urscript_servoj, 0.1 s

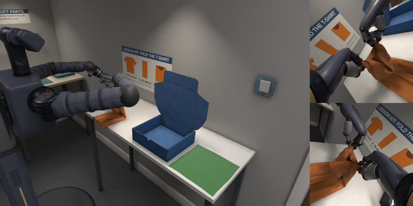R joints 101 44 -101 111 67 -40 39, 559 -60 991, 17 15 -97, 72 65 23, 0, tips 17 47 121, 24 58 125, 4 55 124, -13 51 121, -28 53 109. L joints 81 42 -77 109 62 -54 31, 568 52 992, 17 -15 -97, -73 64 -23, 0, tips 16 -47 121, 20 -60 125, 3 -54 123, -13 -53 122, -28 -54 109. Torso joints 646. Base. Camera -173 -1077 1549, 64 63 -44, 71 -71 1
servoj([1.7596, 0.7759, -1.7711, 1.9419, 1.1720, -0.6918, 0.6748]) # right
rq_move(255) # right
set_thumb([0.017, 0.047, 0.121]) # right
set_index([0.024, 0.058, 0.125]) # right
set_middle([0.004, 0.055, 0.124]) # right
set_ring([-0.013, 0.051, 0.121]) # right
set_little([-0.028, 0.053, 0.109]) # right
servoj([1.4190, 0.7361, -1.3468, 1.9080, 1.0908, -0.9356, 0.5409]) # left
rq_move(255) # left
set_thumb([0.016, -0.047, 0.121]) # left
set_index([0.020, -0.060, 0.125]) # left
set_middle([0.003, -0.054, 0.123]) # left
set_ring([-0.013, -0.053, 0.122]) # left
set_little([-0.028, -0.054, 0.109]) # left
set_torso([0.646])
set_base([0.000, 0.000, 0.0000])

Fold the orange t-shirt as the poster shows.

servoj([1.7357, 0.8224, -1.7544, 2.0626, 1.0497, -0.7236, 0.7894]) # right
set_thumb([0.019, 0.070, 0.108]) # right
set_index([0.020, 0.039, 0.117]) # right
set_middle([0.004, 0.048, 0.121]) # right
servoj([1.3866, 0.7863, -1.3367, 2.0244, 1.0321, -0.9385, 0.6128]) # left
set_thumb([0.019, -0.069, 0.108]) # left
set_index([0.020, -0.040, 0.117]) # left
set_middle([0.004, -0.048, 0.121]) # left
set_little([-0.027, -0.055, 0.109]) # left
set_base([0.000, 0.000, 0.0005])
